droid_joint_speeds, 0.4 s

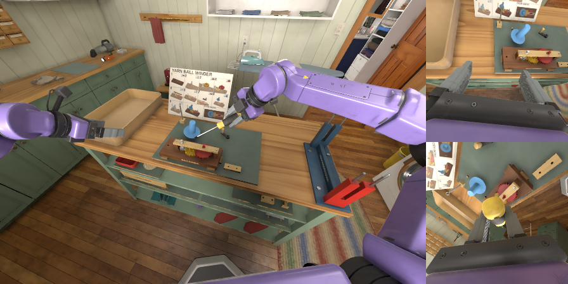R joints 130 48 65 101 100 68 92, 556 -124 268, 34 43 -84, -80 -33 -50, 33. L joints 132 83 65 113 84 65 -20, 552 312 267, 63 -38 -67, -53 -85 -1, 94. Torso joints 736. Base. Head -6 46. Camera 131 -9 594, 69 -7 -72, -11 -99 0

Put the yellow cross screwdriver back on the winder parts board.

[0.01, 0.25, -0.06, 0.06, 0.11, 0.10, 0.38, 1.00, 0.00, 0.00, 0.00, 0.00, 0.00, 0.00, 0.00, 0.00, 0.000, 0.000, 0.000, 0.000, 0.00, 0.00]
